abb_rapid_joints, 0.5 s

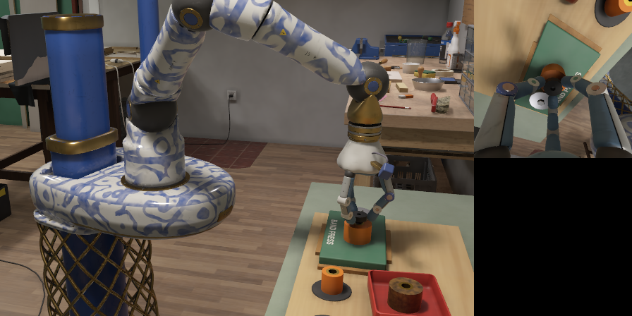R joints 36 43 54 98 -40 60 -161, 540 19 92, 1 1 -100, -97 -24 -1, 30, tips 0 -23 146, 20 12 147, -20 11 146. Torso joints 509. Base. Camera 805 -898 502, -48 82 -31, 86 50 0
MoveAbsJ [35.8,43.2,54.4,98.1,-39.9,59.7,-161.4], vmax, fine, tool0;
g_MoveTo 30.3;
Set_thumb [0.0,-22.8,146.1];
Set_index [20.0,12.1,146.6];
Set_middle [-20.2,11.3,146.3];
Set_torso [509.0];
Set_base [0.0,0.0,0.0];

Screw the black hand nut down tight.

MoveAbsJ [33.9,42.0,51.6,97.9,-37.7,58.9,-151.5], vmax, fine, tool0;
g_MoveTo 11.0;
Set_thumb [0.0,-13.7,143.5];
Set_index [7.2,4.3,140.8];
Set_middle [-8.2,4.7,141.6];
Set_base [0.2,0.0,0.0];
